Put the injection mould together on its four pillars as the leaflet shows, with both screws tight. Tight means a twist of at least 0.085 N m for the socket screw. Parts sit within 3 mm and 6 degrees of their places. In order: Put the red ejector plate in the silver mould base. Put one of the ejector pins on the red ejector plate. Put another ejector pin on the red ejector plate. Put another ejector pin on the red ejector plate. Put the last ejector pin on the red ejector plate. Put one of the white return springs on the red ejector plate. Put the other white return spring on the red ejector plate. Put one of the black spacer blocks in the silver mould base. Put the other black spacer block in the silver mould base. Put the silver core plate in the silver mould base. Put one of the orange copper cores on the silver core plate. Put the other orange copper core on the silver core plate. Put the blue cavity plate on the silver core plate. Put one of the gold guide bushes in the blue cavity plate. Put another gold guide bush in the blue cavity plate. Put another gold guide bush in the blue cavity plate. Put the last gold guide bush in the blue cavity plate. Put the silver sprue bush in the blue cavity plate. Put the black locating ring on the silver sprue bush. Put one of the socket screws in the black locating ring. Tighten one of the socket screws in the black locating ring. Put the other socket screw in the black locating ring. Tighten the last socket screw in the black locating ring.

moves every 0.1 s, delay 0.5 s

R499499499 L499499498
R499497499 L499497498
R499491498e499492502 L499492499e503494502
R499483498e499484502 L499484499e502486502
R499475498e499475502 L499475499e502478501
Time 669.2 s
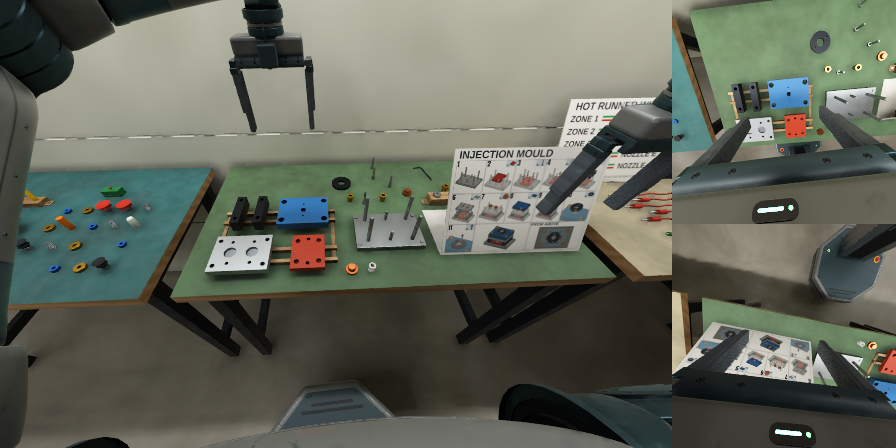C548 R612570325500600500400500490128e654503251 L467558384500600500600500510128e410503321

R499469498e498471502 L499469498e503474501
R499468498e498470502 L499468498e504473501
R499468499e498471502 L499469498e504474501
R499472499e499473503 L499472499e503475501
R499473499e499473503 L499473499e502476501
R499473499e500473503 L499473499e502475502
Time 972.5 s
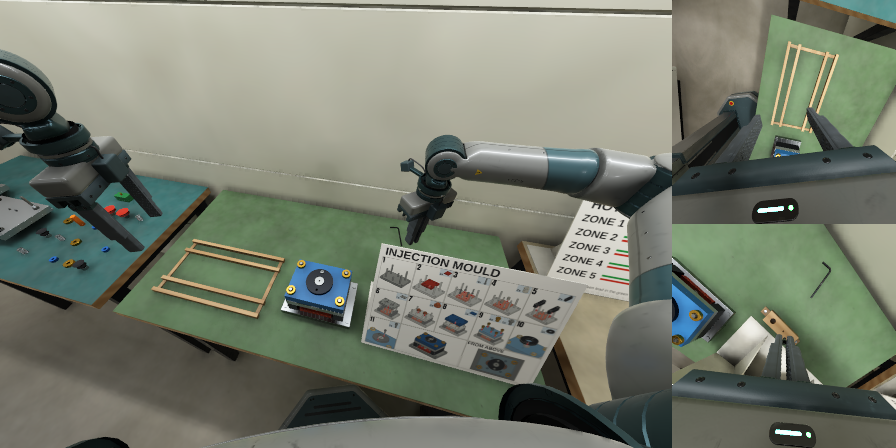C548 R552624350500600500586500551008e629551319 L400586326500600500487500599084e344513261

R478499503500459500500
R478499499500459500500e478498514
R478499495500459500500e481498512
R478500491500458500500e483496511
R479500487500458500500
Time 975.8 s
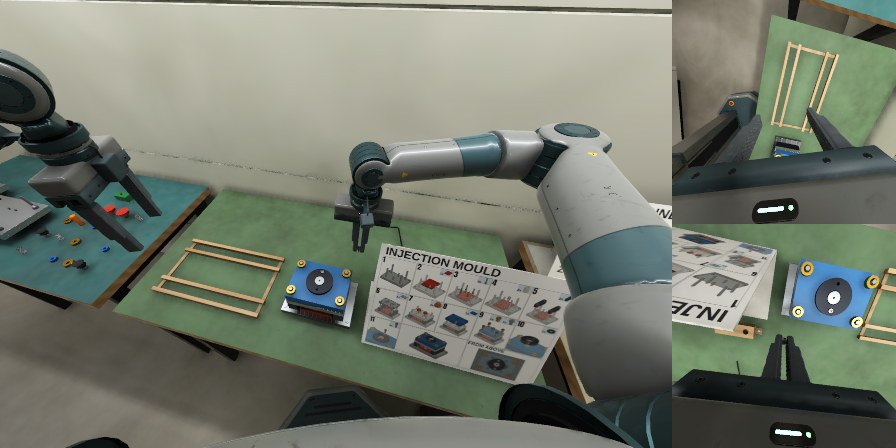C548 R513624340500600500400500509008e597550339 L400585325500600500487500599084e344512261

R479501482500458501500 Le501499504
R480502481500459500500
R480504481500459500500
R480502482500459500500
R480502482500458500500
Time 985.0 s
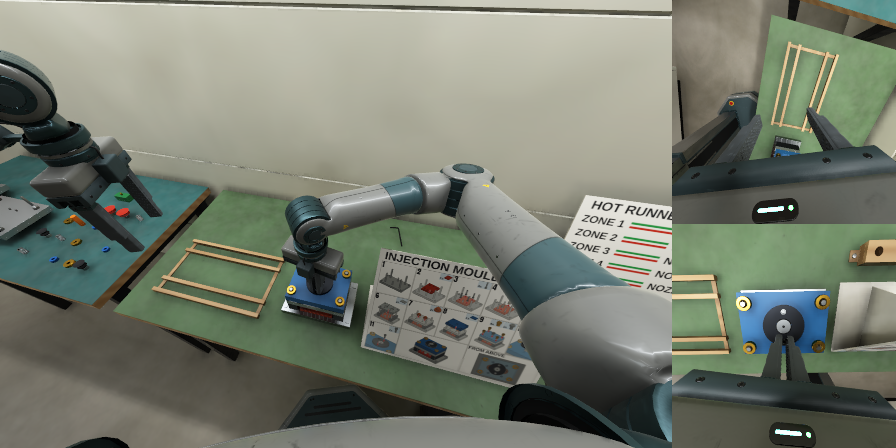C548 R487638318500600500592500460008e567569344 L400586326500600500487500599084e344513262

hold
hold
R501499499500497500510
R501500499500491500507
R501500499500471500500
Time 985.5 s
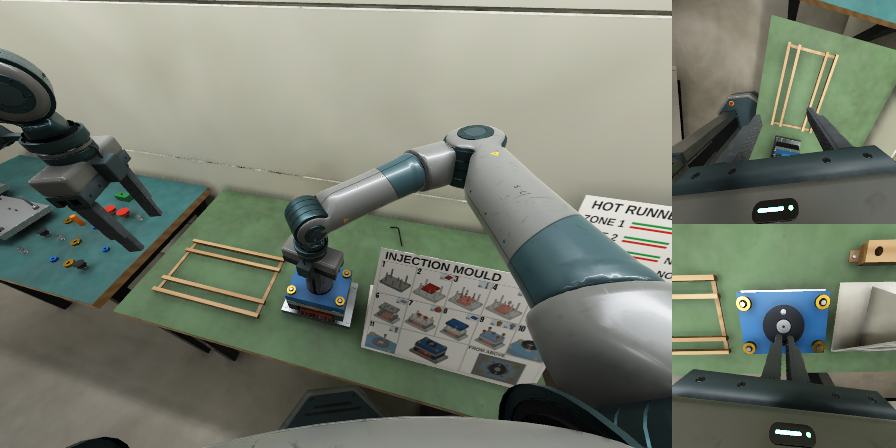C548 R487638318500600500592500460008e565555346 L400586326500600500487500599084e344513262

R501500500500450500500e499490501
R501499500500435500500
R501499499500430500500
R501499498500428500500e496488501
R501500498500428500500
R501500499500428500500
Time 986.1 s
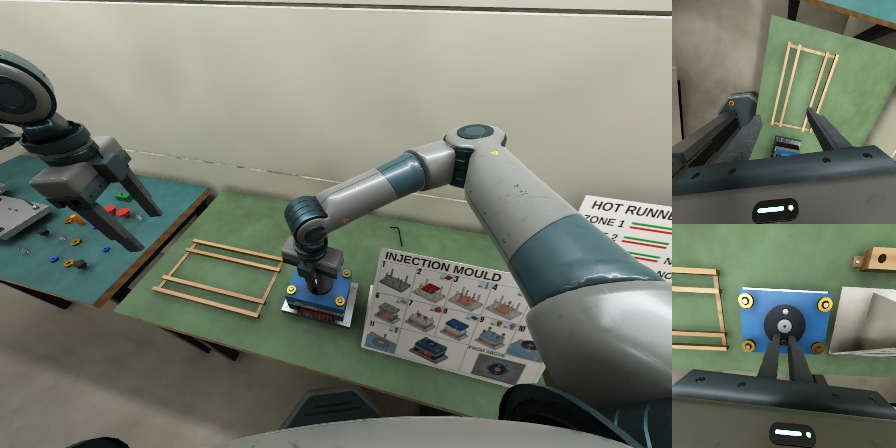C548 R487638318500600500598500479015e565553346 L400586326500600500487500599084e344513262

R501499499500428500500e496489500
R501499499500428500500
R502500498500428500500
R501500498500428500500e497490500
R501500499500428500500
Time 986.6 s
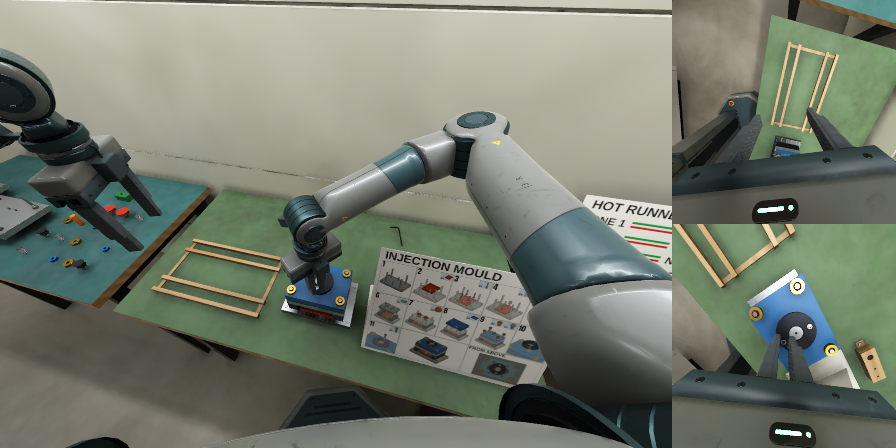C548 R487637318501600500574500567015e563548346 L400585325500600500487500599084e344513262

R501499500500428500500
R501500499500428500500
R502499499500428500500e497490499
R502499499500429500500
R501499499500430500500
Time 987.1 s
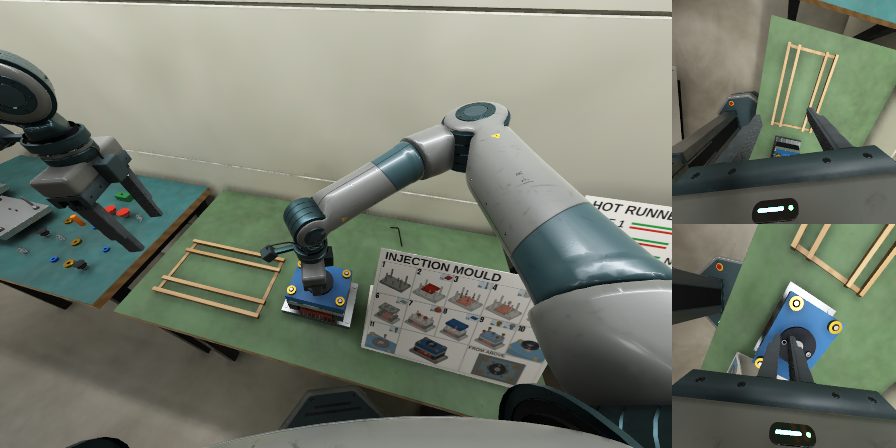C548 R487638318501600500475500597015e562545346 L400586326500600500487500599084e344513262

R501500499500431500500
R501500499500431500500e496491499
R501500499500431500500
R501499499501431500500
R501499499501432500500
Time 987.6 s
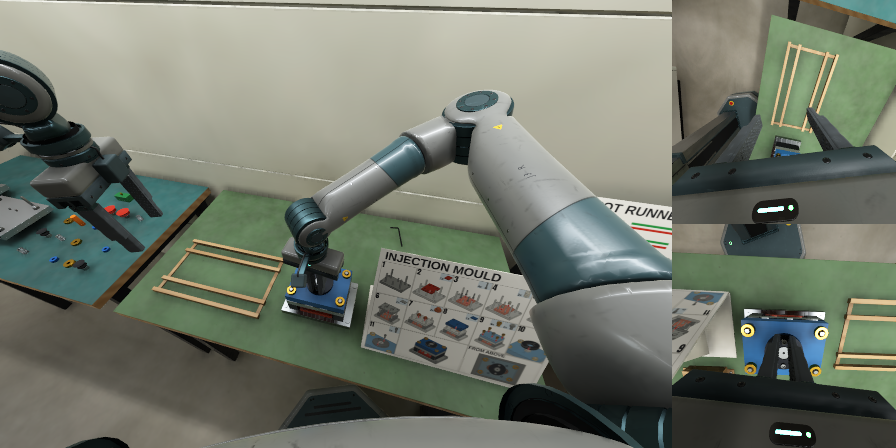C548 R487638318500600501401500514015e561539346 L400586325500600500487500599084e344513262

R502499499501432499500e495493499
R502500499500432499485
R501500499500444500500
R501499499500463500500
R501499499500496500500e499498500
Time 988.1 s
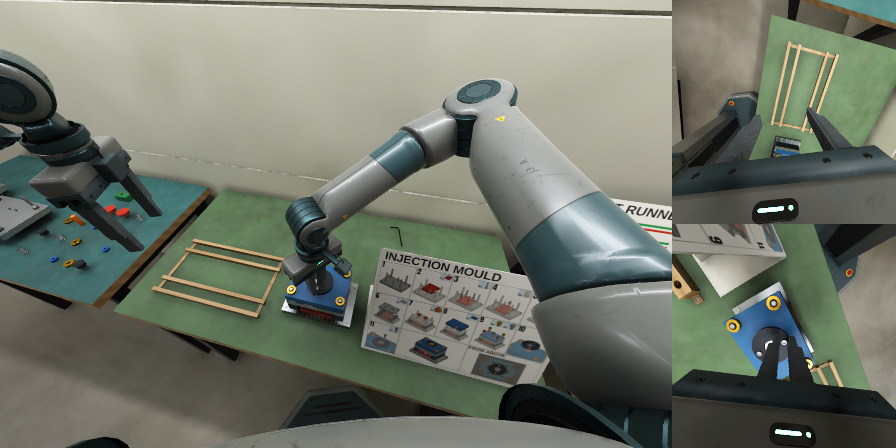C548 R487638318499600500438499421015e559536346 L400586326500600500487500599084e344513262

R501499499500530500500e499501500
R501499499500555500500
R501499499500566500500
R501499500500569501500
R501499500500569501500e502508500
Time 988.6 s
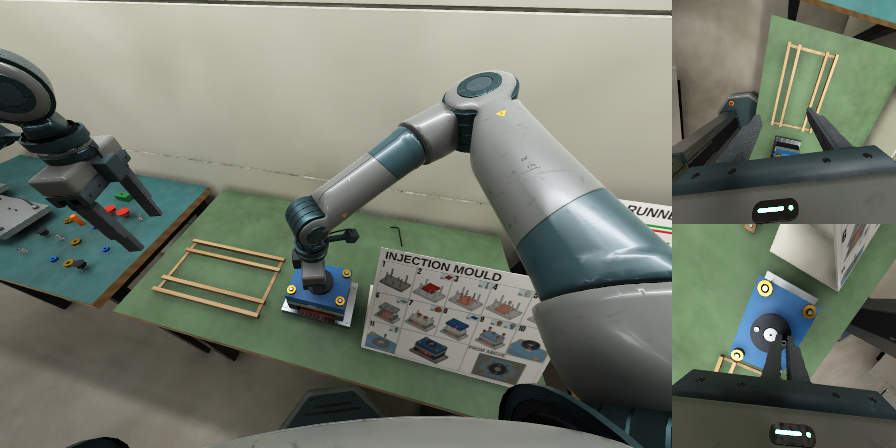C548 R487638318500600500512500401009e559534345 L400586326500600500487500599084e344513262

R501499500500570500500
R501499500500570500500
R501499500500570500500
R501499500501569500500e502510501
R501499500501569500500
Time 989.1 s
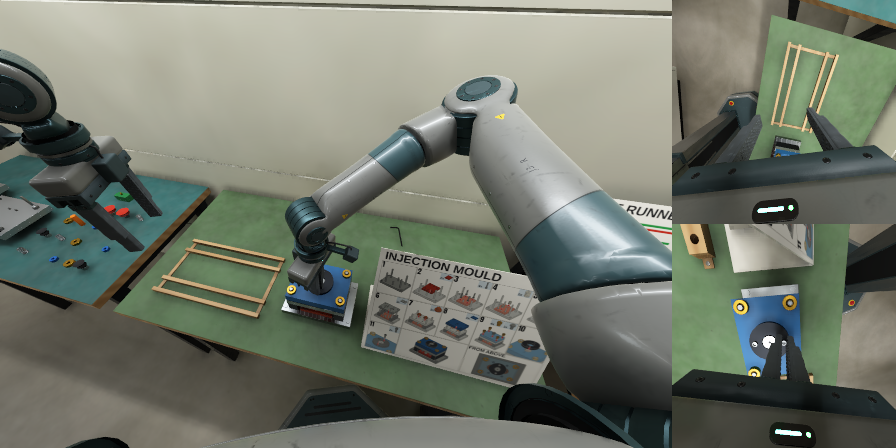C548 R487638318500600500437500422009e560537346 L400586326500600500487500599084e344513262

R502499500501569500500e503507501
R502499500500569501500
R502499500500569501500
R502499500500570500500e502510500
R502499500500570500500
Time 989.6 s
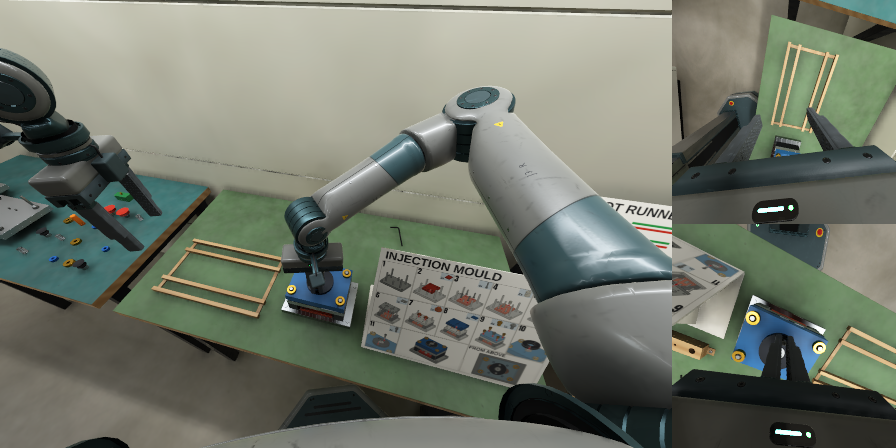C548 R487638318500600500401500516009e560541346 L400586326500600500487500599084e344513262

R503499500500570500500
R503499500500569500500e504510500
R503499499500569500500
R503499499500569500500
R503499499500569500500e503508500
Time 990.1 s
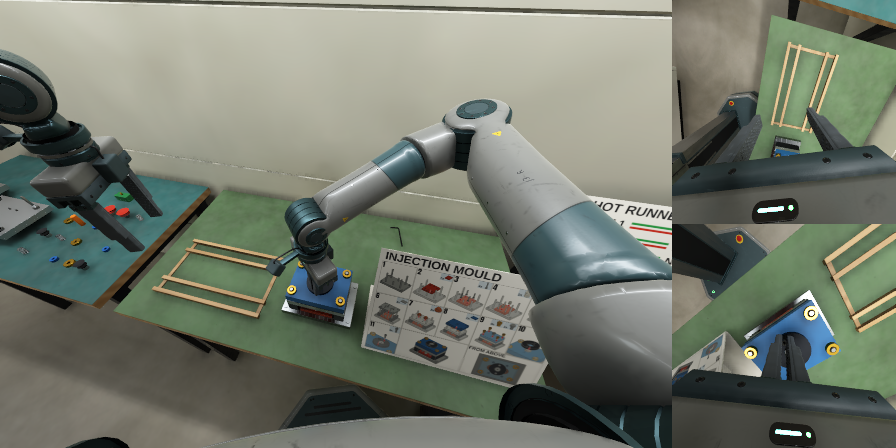C548 R487638318500600500464500593009e562545346 L400586326500600500487500599084e344513262

R502499499500569500500
R502499499500569499500
R502499498500570500500
R502499498500570500500
R502499498500569500500e502512499
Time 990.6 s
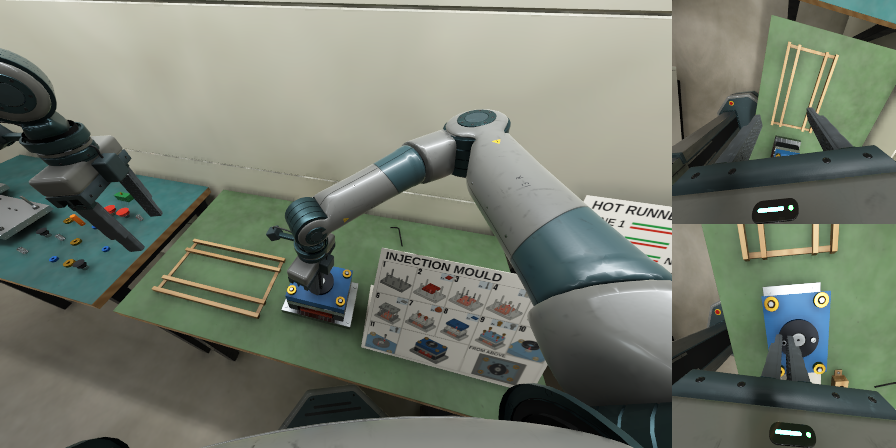C548 R487638318500600500562500578009e564550346 L400586326500600500487500599084e344513262

R502499498499569500500
R501499498499560500500
R501499498500540500500
hold
hold
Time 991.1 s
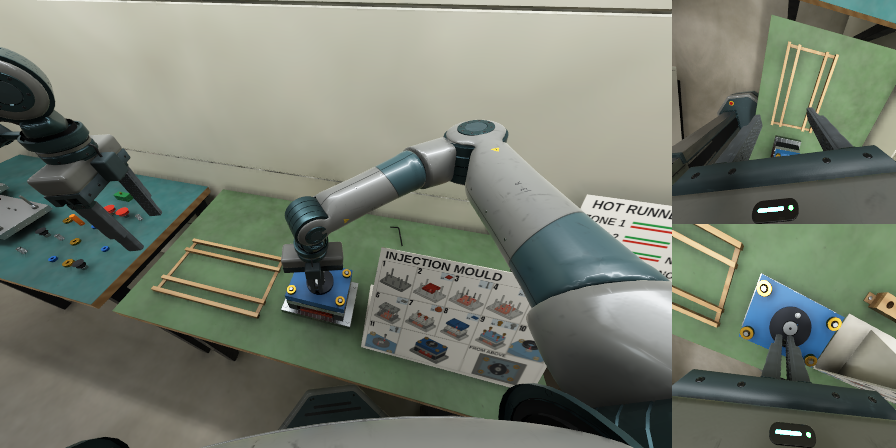C548 R487638318500600500599500485009e565554346 L400585325500600500487500599084e344512261

hold
hold
R501499499500497500510
R501499499500490500507e501495501
R501499499500471500500
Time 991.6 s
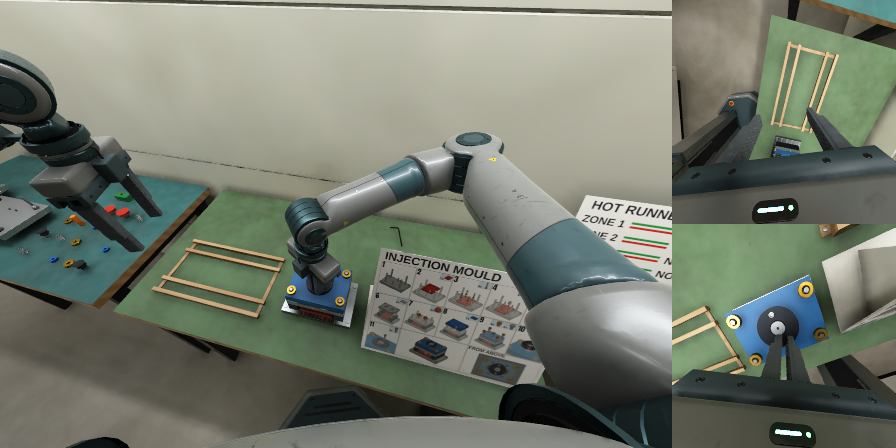C548 R487639318500600500569500428009e565558346 L400586325500600500487500599084e344513261

R501499499500450500500
R501499499500435500500e498488501
R501499499500430500500
R501499499500429500500
R501499499500429500500e498486501
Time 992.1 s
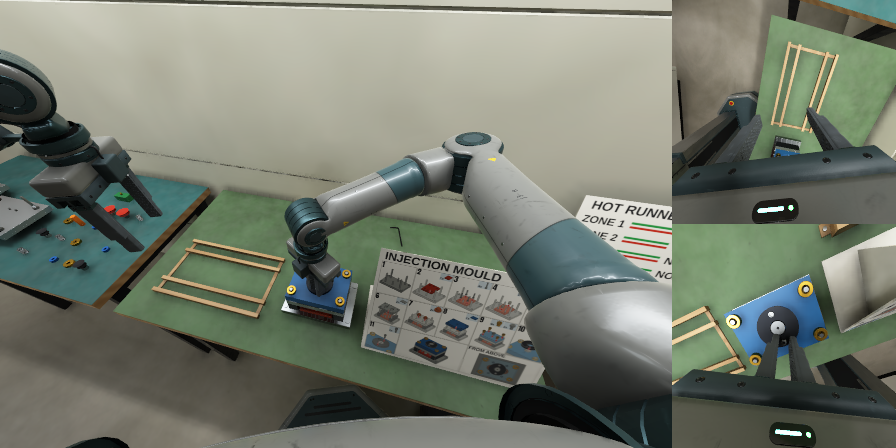C548 R487638318500600500574500432016e565557346 L400586325500600500487500599084e344513262

R501499499500429500500
R501499499500428500500
R501499499500428500500
R501499499500428500500e497490500
R502499499500429500500
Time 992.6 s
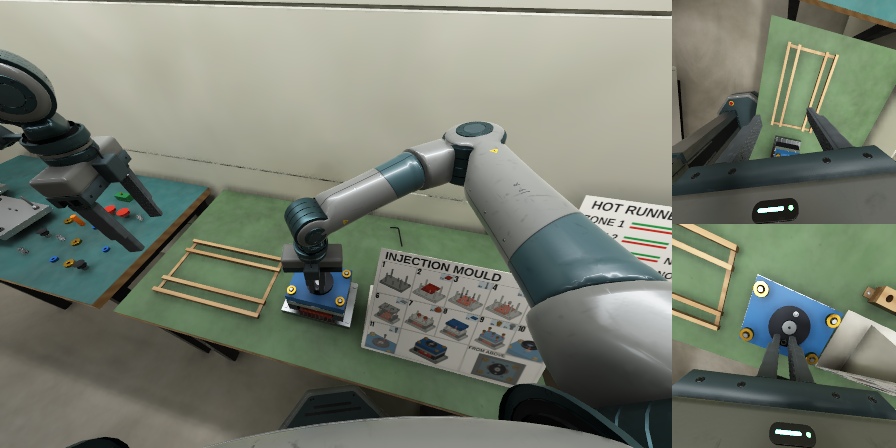C548 R487639318500600500598500522016e564552346 L400586326500600500487500599084e344513262

R502499499500429500500
R501499499500429500500e497489500
R501499499500428500500
R501499500500428500500
R501499499500429500500e495489499
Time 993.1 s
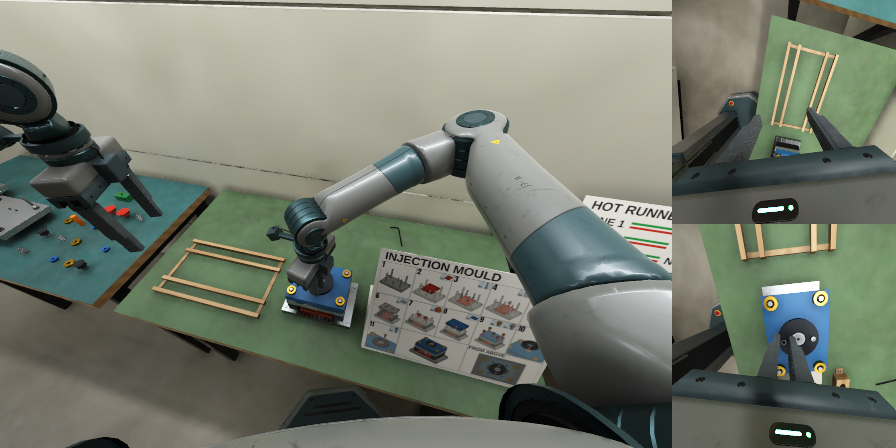C548 R487639318500600500537500593016e563548346 L400586326500600500487500599084e344513262

R501499499500429500500
R501499499501429500500
R501499499500428500500
R501500499500428500500e496491499
R501499499500429499500
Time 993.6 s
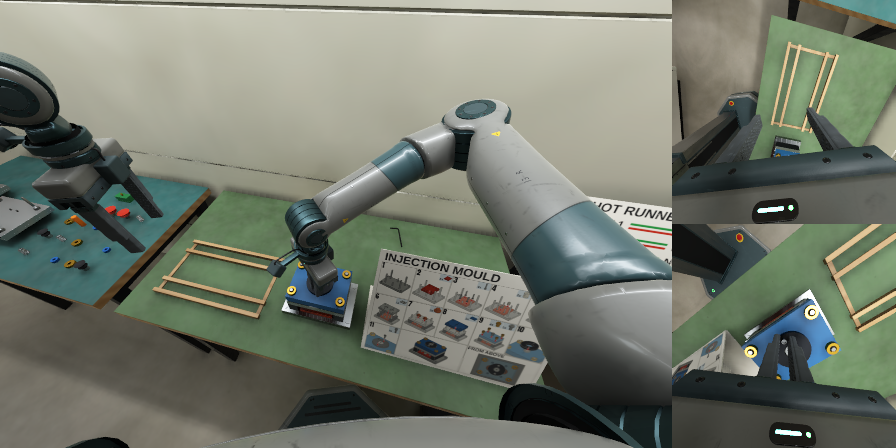C548 R487639318500600500428500569016e561543346 L400587326500600500487500599084e344513262

R501499499501429500500
R501499499501429500500
R501499499500428500500e496493499
R502499499500428500500
R501499499500432500485
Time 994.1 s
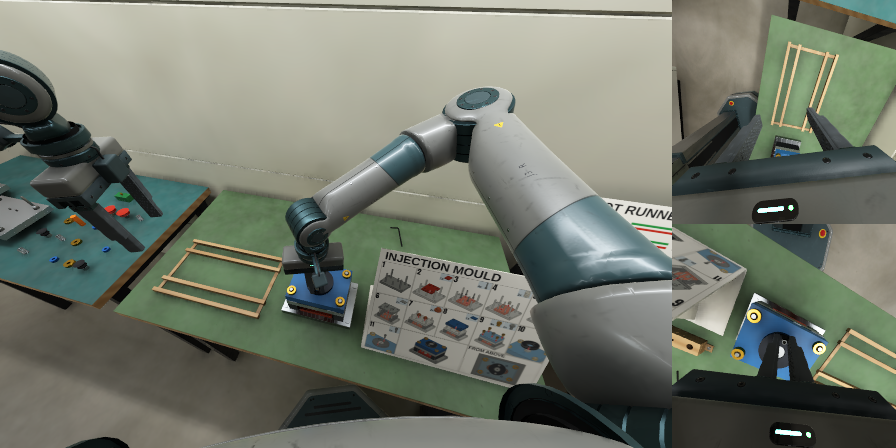C548 R487639318499600500405499470016e560538346 L400586326500600500487500599084e344513262

R501499499500450500500
R501499499
R501499499501510500500e499499500
R501499499501541500500
R501499499500561500500
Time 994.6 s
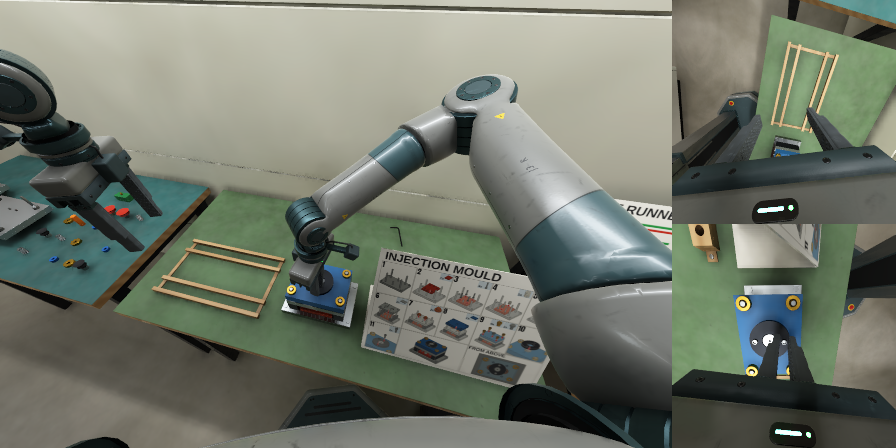C548 R487639318499600500481500402016e559535346 L400586326500600500487500599084e344513262

R501499499500568500500e502507501
R501499499500569500500
R501499500500569500500
R501499500500570501500e505509501
R501499500500570501500
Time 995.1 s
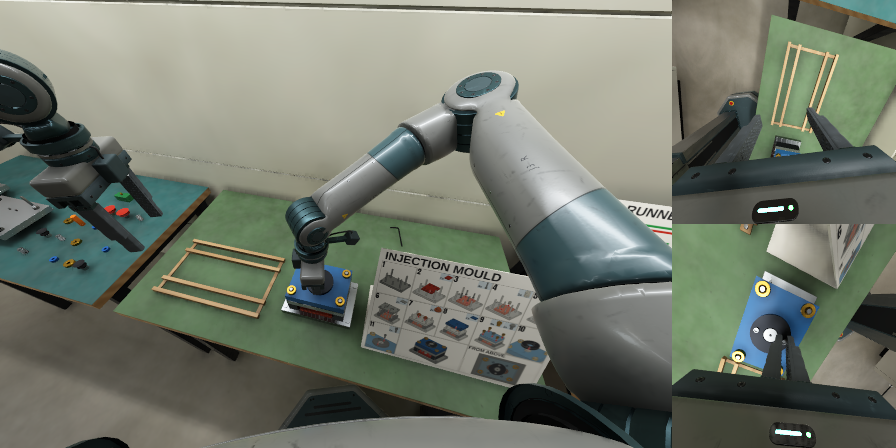C548 R487638318500600500495500400008e558534345 L400586326500600500487500599084e344513262

R501499500500569501500
R501499500500569500500e504509501
R502499500500569500500
R502499500500570500500
R502499500501570500500e504508501
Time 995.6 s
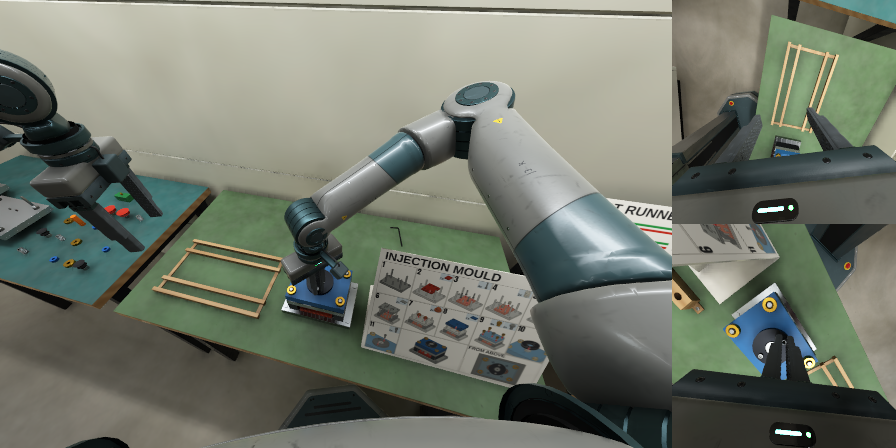C548 R487639318500600500412500453008e560538346 L400586326500600500487500599084e344513262

R502499500501569500500
R502499500501569500500
R502499500500569500500e503510500
R502499500500570500500
R502499499500570500500
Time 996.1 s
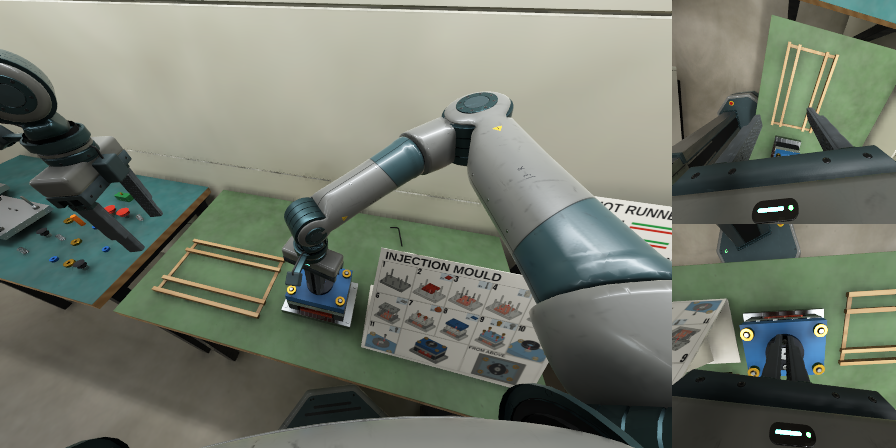C548 R487638318500600500421500561008e562543346 L400586326500600500487500599084e344513262

R502499499501569500500e503509500
R502499499501569500500
R502499499500569500500
R502499499500569500500e505511500
R502499499500569500500
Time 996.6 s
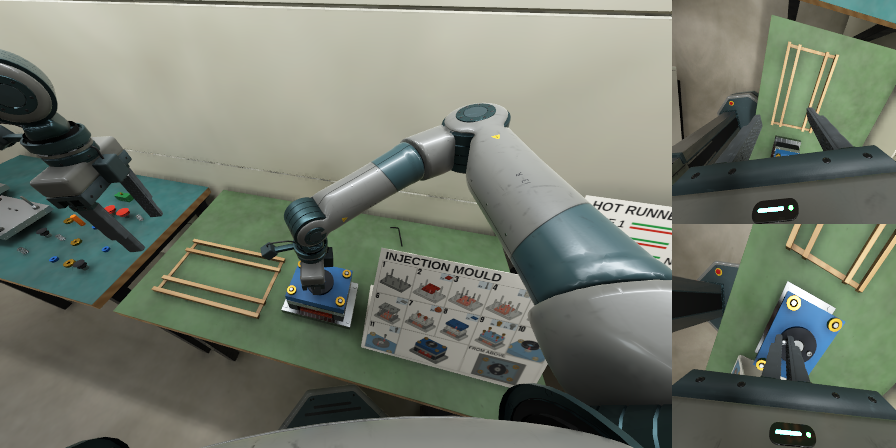C548 R487638318500600500513500599008e563547346 L400586326500600500487500599084e344513262

R502499499500569500500
R502499499500570500500e502511499
R502498499500570500500
R502498499500569500500
R501498499500553500500
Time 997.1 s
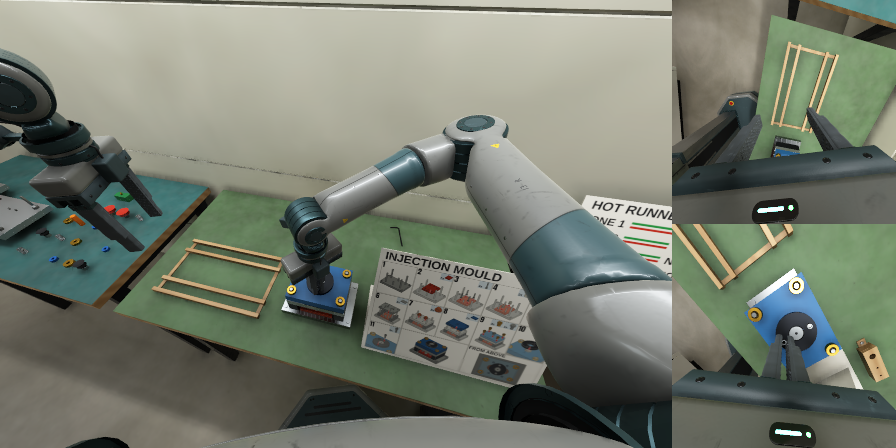C548 R487638318500600500592500539008e564552346 L400586326500600500487500599084e344513262

R501498499500530500500
hold
hold
hold
hold
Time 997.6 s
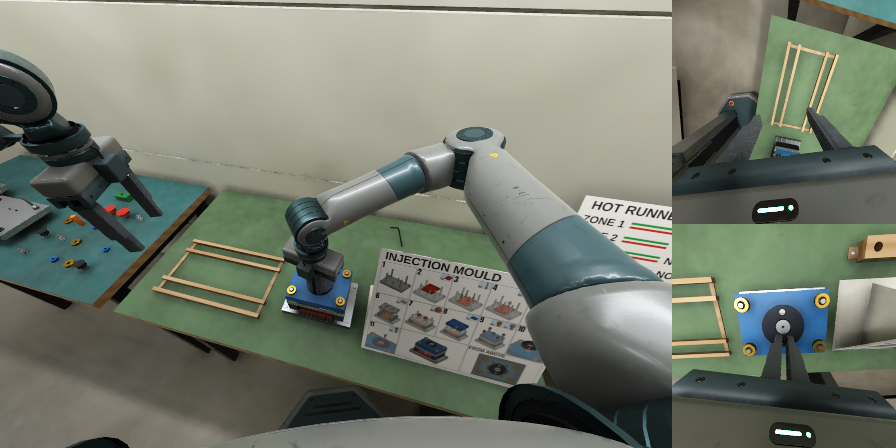C548 R487639318500600500580500440008e566557346 L400586326500600500487500599084e344513262

hold
hold
R501497499
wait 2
R501497499500497500510
R501497499500491500507e500493501
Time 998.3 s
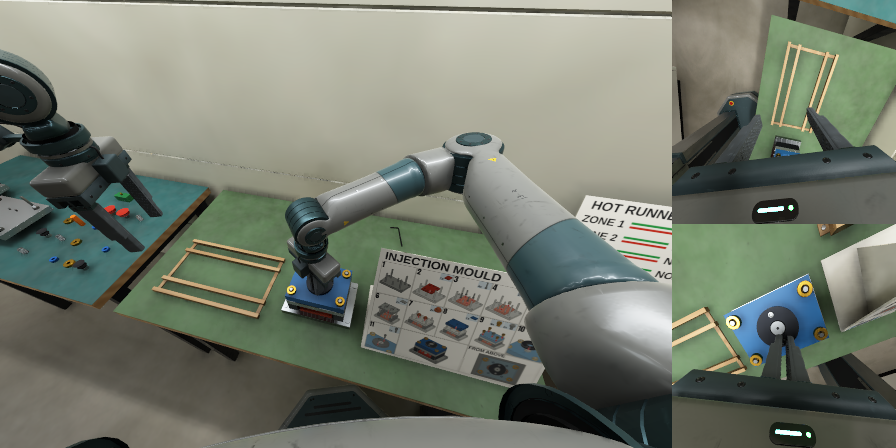C548 R487639318500600499569500428008e566558346 L400586325500600500487500599084e344513262

R501498499500471500500
R501500499500451500500
R501500499500436500500
R502499499500430500500e498488501
R502499499500429500500
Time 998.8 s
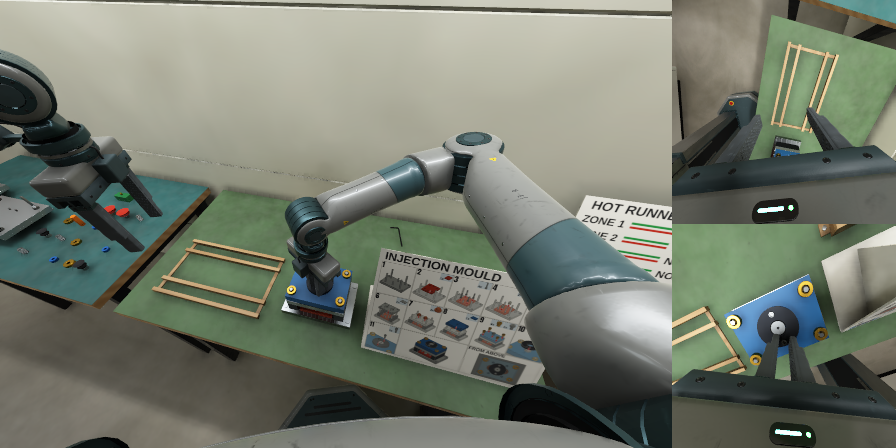C548 R487638318500600499572499430015e566557346 L400586325500600500487500599084e344513262

R501499499500428500500e497487501
R501499498500429500500
R501499499500429501500e497487500
R501499499500429500500
R501499499500428500500
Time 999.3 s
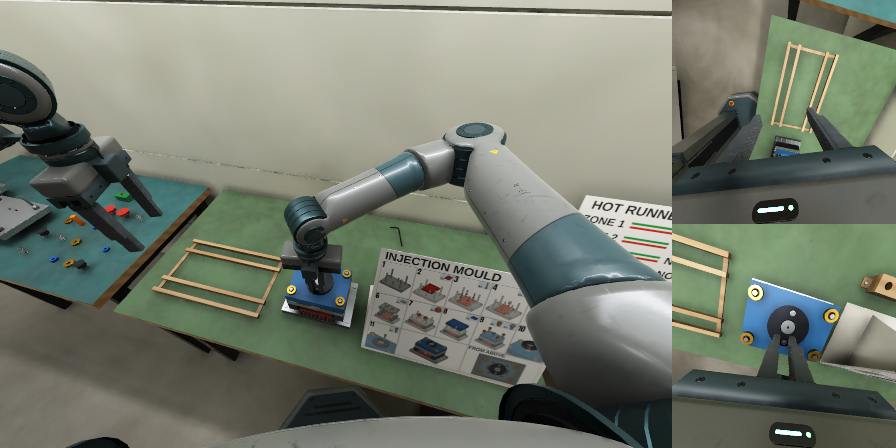C548 R487638318501600500600499500015e565554346 L400586326500600500487500599084e344513262

R501499499500428500500
R501499499500429500500e498490500
R501499499500429500500
R501499499500429500500
R501499499500429500500e496490499
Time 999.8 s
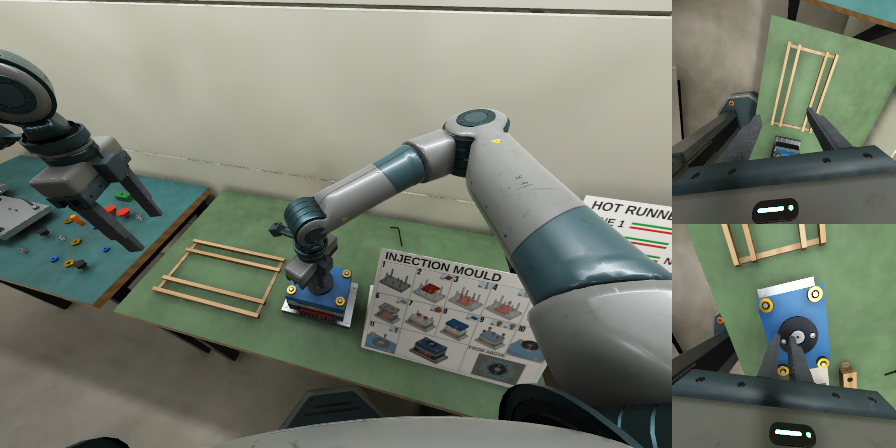C548 R487638318501600500538500593015e562547346 L400586326500600500487500599084e344513262

R501499499500429500500
R501499499500428500500
R502499499500428500500e497492499
R501500499500429500500
R501499499500429500500
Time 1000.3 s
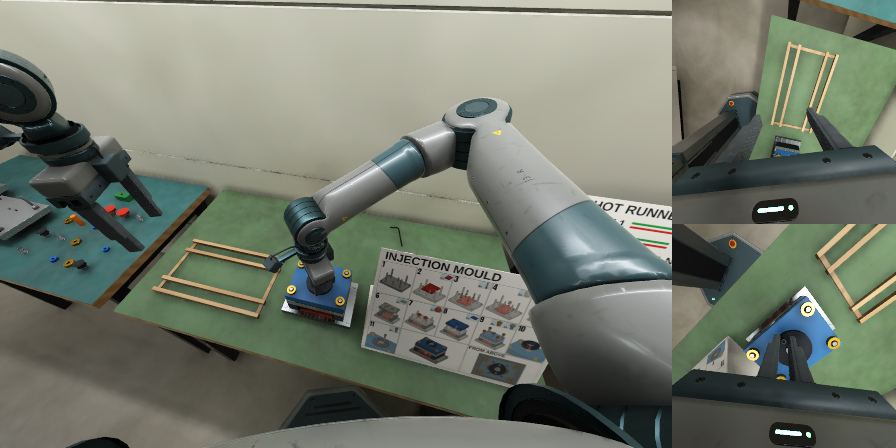C548 R487638318500600501437500577015e561543346 L400586326500600500487500599084e344513262

R501500499500429500500e495491499
R501499499500428499500
R501499499501429500500
R501499499501429500500
R502499499500429500500e497492499
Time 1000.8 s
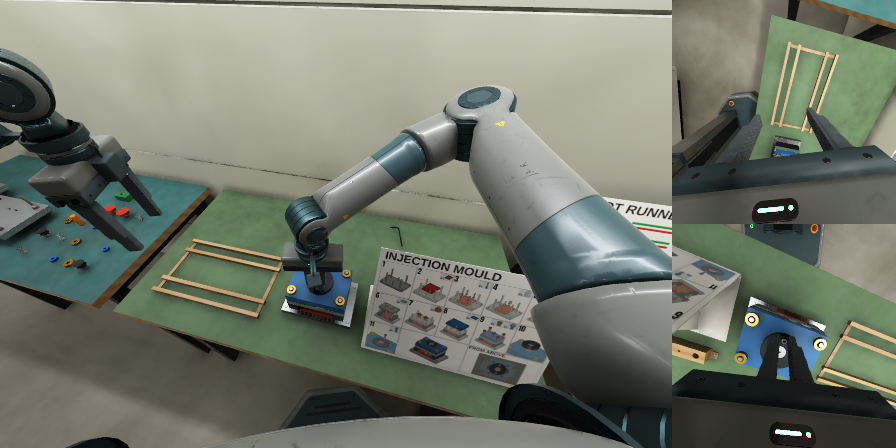C548 R487638318499600500402499481015e561539346 L400586326500600500487500599084e344513262

R502499499500432500485
R501499499500449500500
R501499499500474500500
R501499499501511500500
R501499499501541500500e502504501
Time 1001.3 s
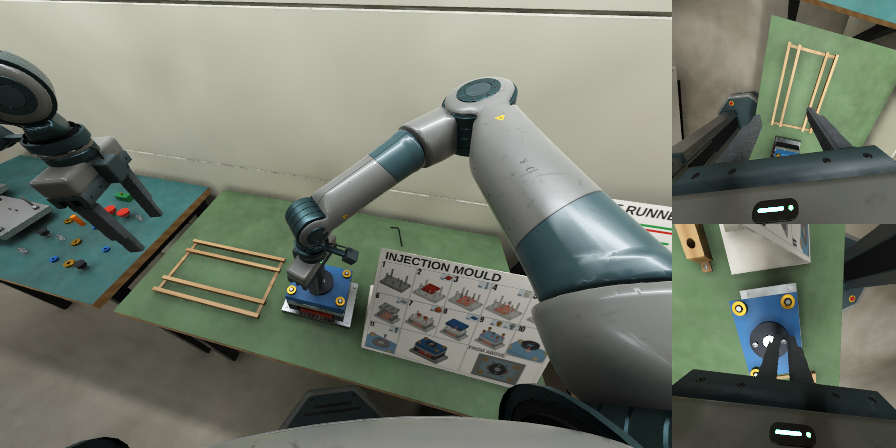C548 R487638318499600500460500408015e559536346 L400586326500600500487500599084e344513262

R501499499500561500500
R501499499500568500500e503507501
R501499500500569501500
R501499500500569501500e502507500
R501499500500569501500
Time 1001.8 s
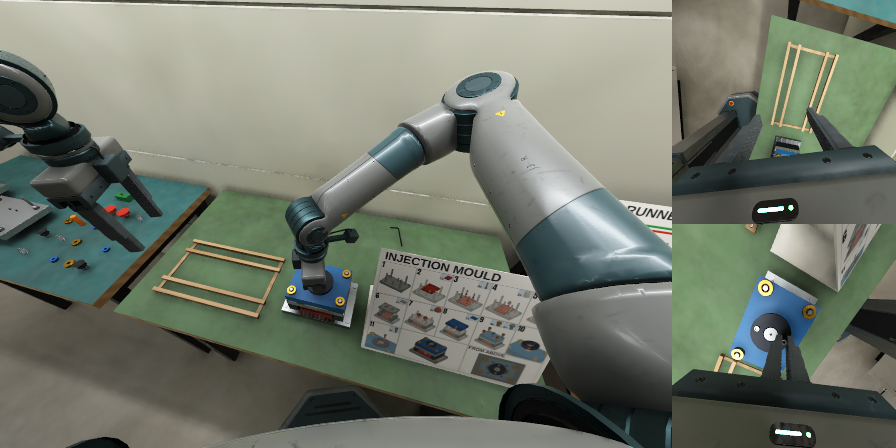C548 R487638318500600500494500400008e559535346 L400586326500600500487500599084e344513262

R501499500500569500500
R501499500500569500500
R501499500500570501500e504509501
R501499500500570501500
R502499500500570501500
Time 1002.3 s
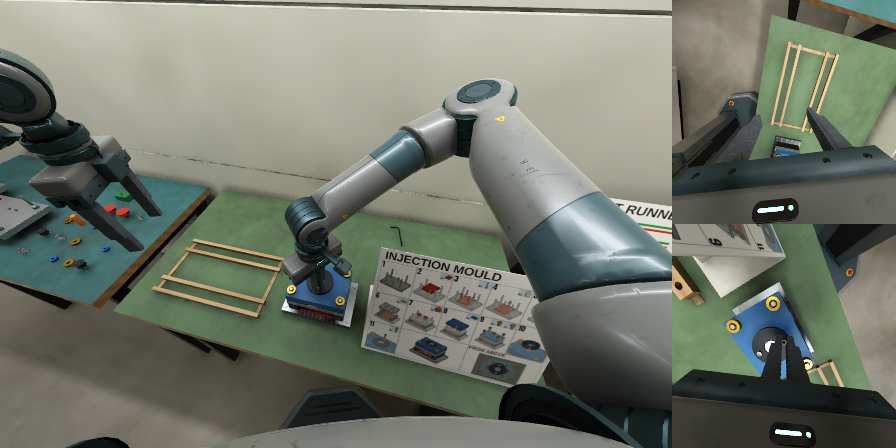C548 R487638318500600500411500454008e560537346 L400586326500600500487500599084e344513262

R502499500500569500500e502509500
R502499500500569500500
R502499500500569500500
R502499500500569500500e502508500
R502499500500569500500
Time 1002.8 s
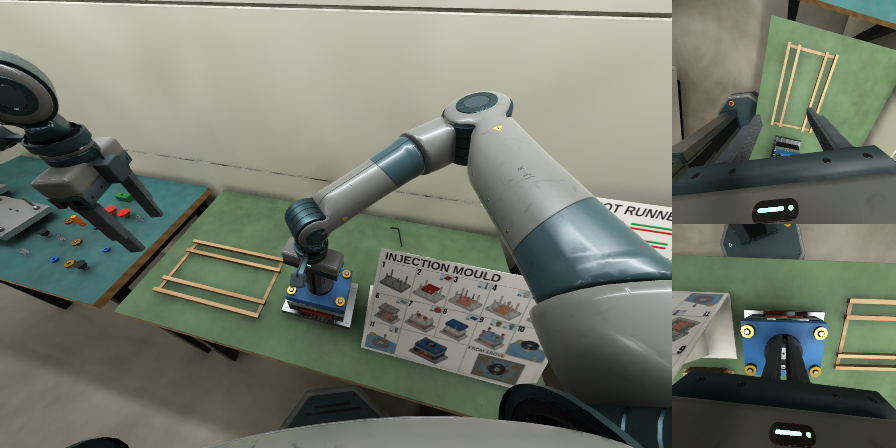C548 R487639318500600500416500554008e561543346 L400587326500600500487500599084e344513262

R502499499500570500500
R502499499500570500500
R502499499500570500500e504512500
R502499499500569500500
R502499499500569500500e503508500
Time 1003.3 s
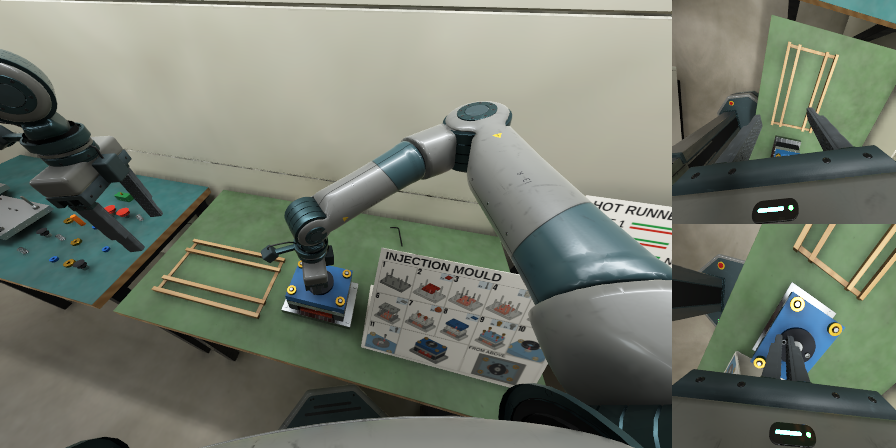C548 R487638318500600500493500600008e562545346 L400586326500600500487500599084e344513262

R502499499500569500500
R502499499500569500500
R502499499500569500500
R502499499500569500500e502512499
R501499499500569500500
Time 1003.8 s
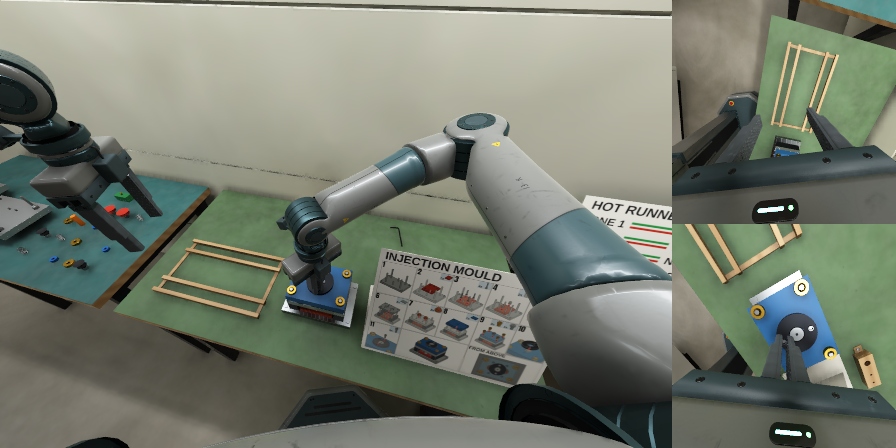C548 R487638318500600500583500556008e564550346 L400586325500600500487500599084e344513262

R501499499500553500500
R501499499500531500500
hold
hold
hold
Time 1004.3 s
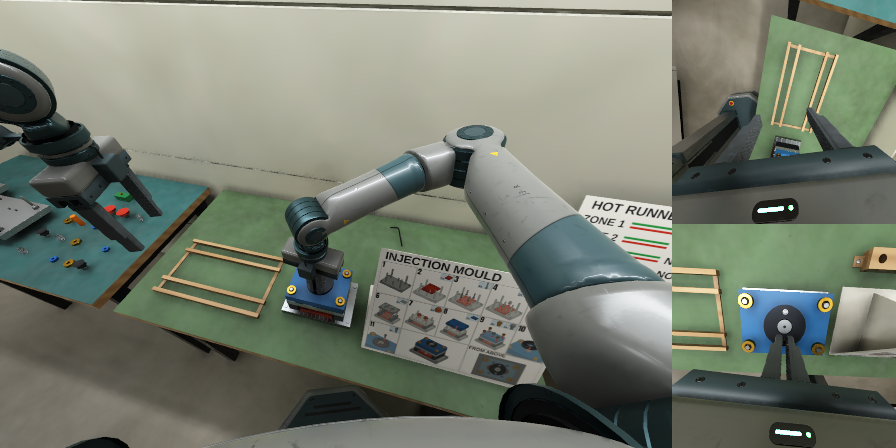C548 R487638318500600500585500448008e565556346 L400586326500600500487500599084e344513262

hold
hold
hold
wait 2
R501499499500497500510
R501499499500490500507
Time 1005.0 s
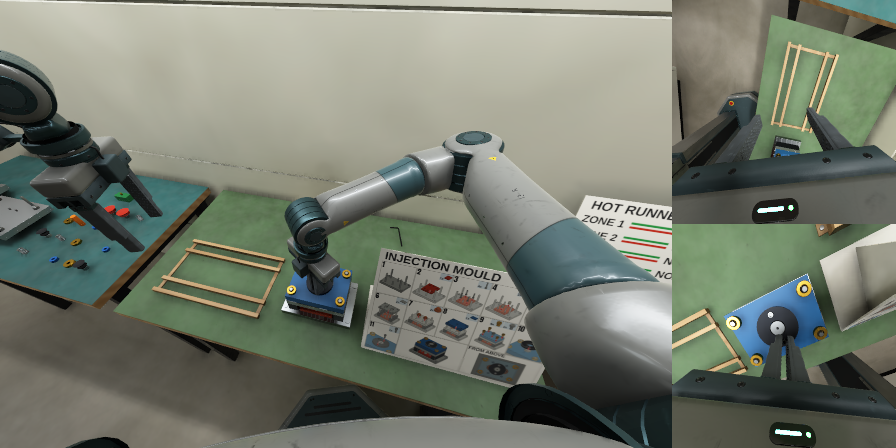C548 R487638318500600500568500427008e565558346 L400586326500600500487500599084e344513262

R501500499500471500500e500493501
R501500499500450500500
R501499499500436500500
R501499499500430500500e497487501
R502499499500429500500
R501499499500428500500
R501499499500428500500e497487501
R501499499500428500500
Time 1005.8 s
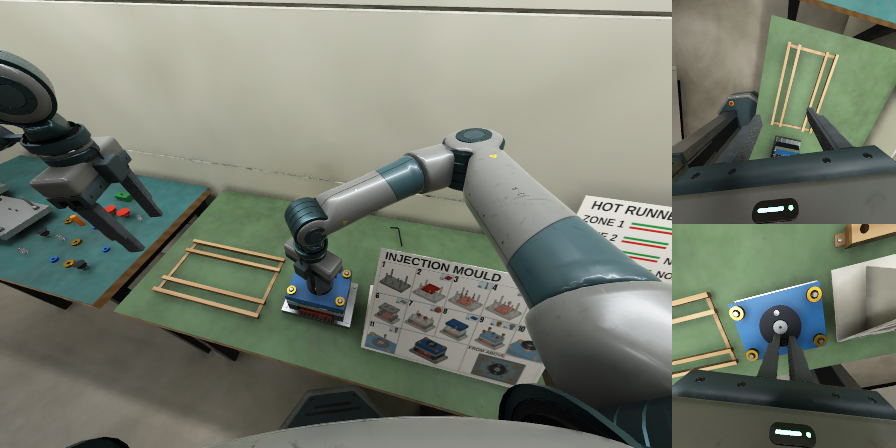C548 R487639318500600500586500450015e565556346 L400586326500600500487500599084e344513262

R501499499500428500500
R501499499500429500500
R501499499500429500500e497489500
R502499499500429500500
R501499499500428500500
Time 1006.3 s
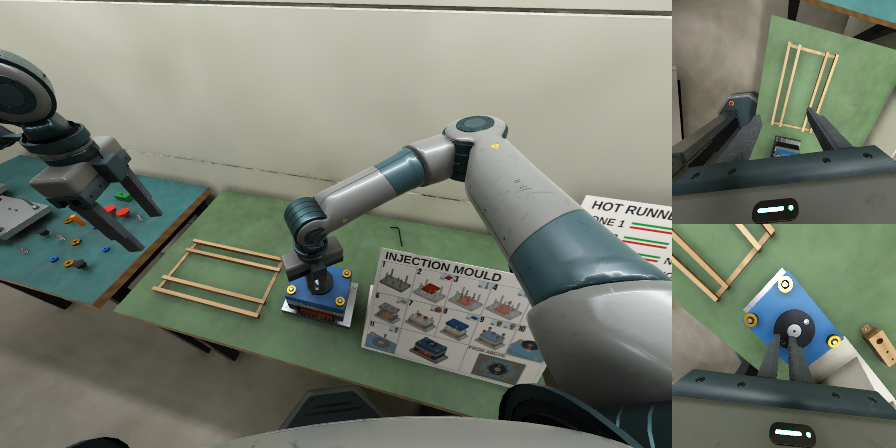C548 R487638318501600500586500551015e563550346 L400586326500600500487500599084e344513262

R501500499500428500500
R501499499500428500500e495490499
R501499499500429500500
R501499499500429500500
R501499499500429500500e496491499
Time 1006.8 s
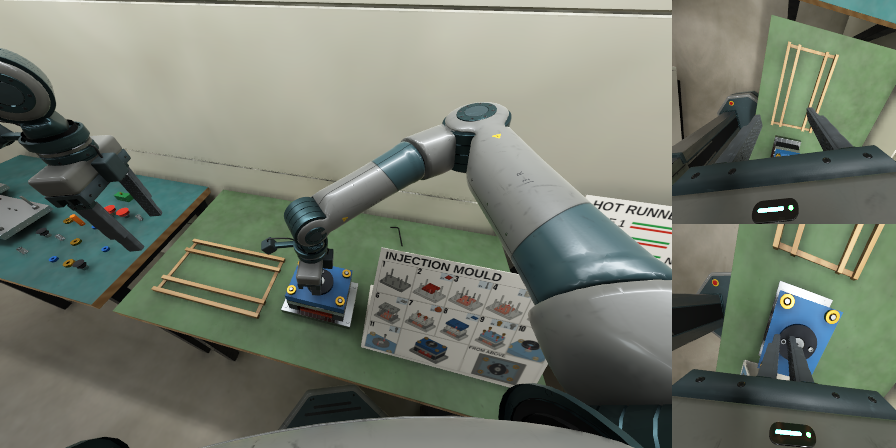C548 R487638318500600500485500599015e562544346 L400586326500600500487500599084e344513262

R501499499500428500500
R501499499501428499500
R501499499501428500500e496491499
R501499499500428500500
R501499499500429500500
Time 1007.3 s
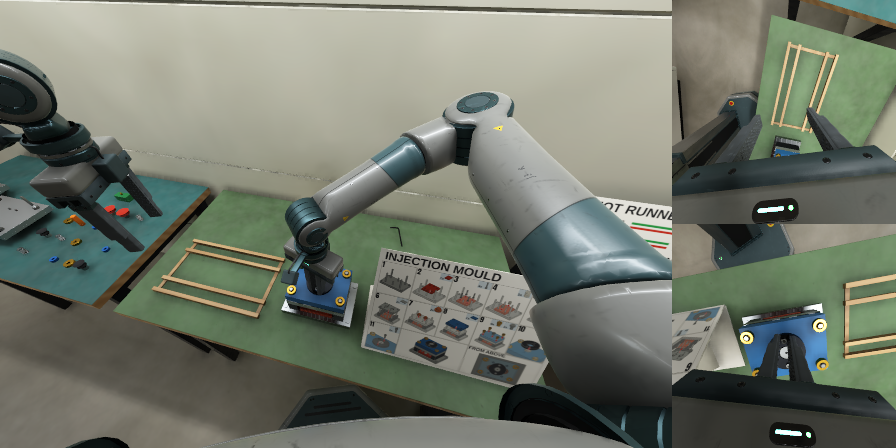C548 R487638318500600500410500544015e561541346 L400586326500600500487500599084e344513262

R501500499500429499500e497493500
R502499499501429500500
R501499499501432500485
R501499499500449500500
hold
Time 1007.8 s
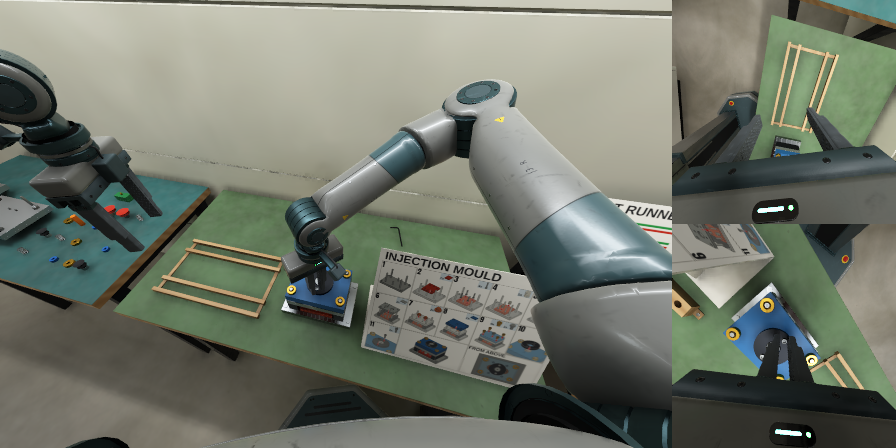C548 R487638318499600500426499433015e560536346 L400586326500600500487500599084e344513262

R501499500500510500500e497499499
R501499500500541500500
R501499500500562500500
R501499500500569500500
R501499500500570500500e502507501
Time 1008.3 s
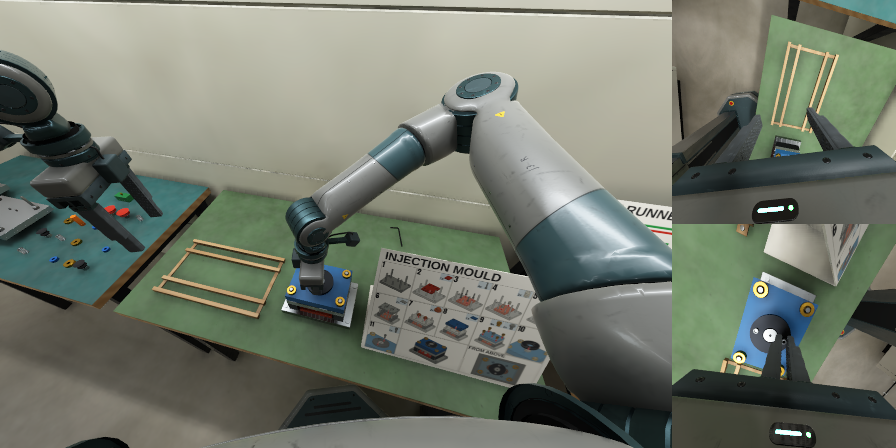C548 R487639318499600500511500401009e558534346 L400586326500600500487500599084e344513262

R501499500500570500500
R501499500501570500500
R501499500501570500500
R501499500501570500500e503509501
R501499500500570501500
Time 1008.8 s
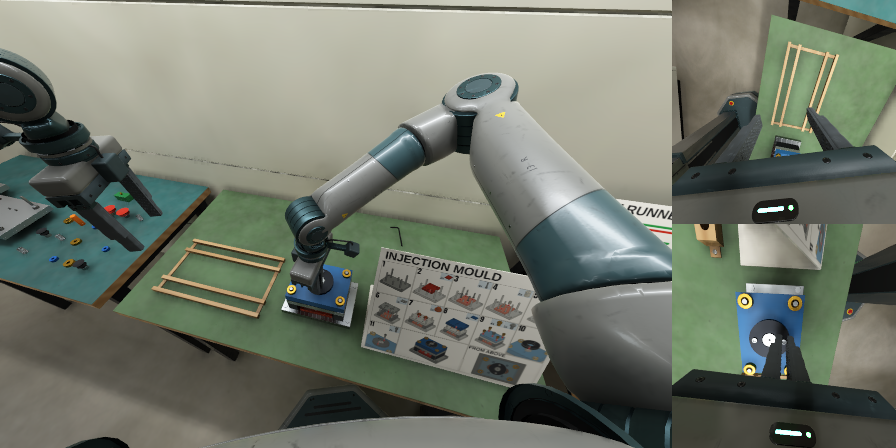C548 R487638318500600500447500415009e559536346 L400586326500600500487500599084e344513262

R501499500500569501500e503508500
R502499500500569501500
R502499500501569500500
R502499500501570500500e504509501
R502499500501570500500
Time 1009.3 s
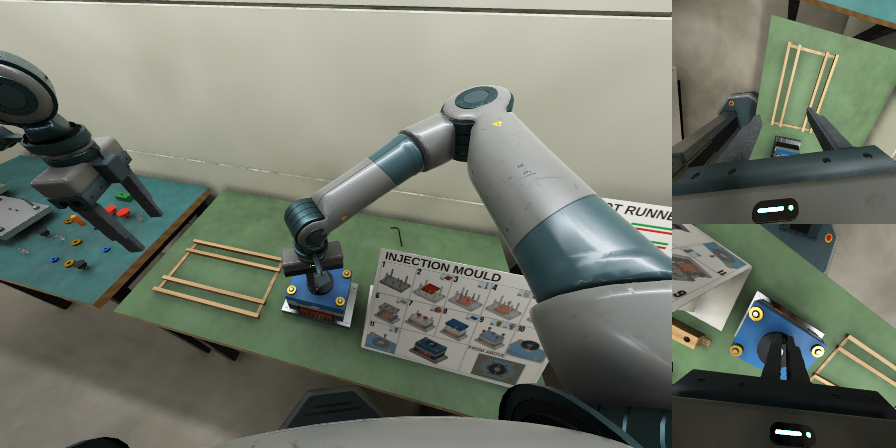C548 R487639318500600500400500493009e560539346 L400586326500600500487500599084e344513262

R502499500500569500500
R502499500500569501500e504509500
R502499500500569501500
R501499500500570500500
R502499500500570500500e503510500
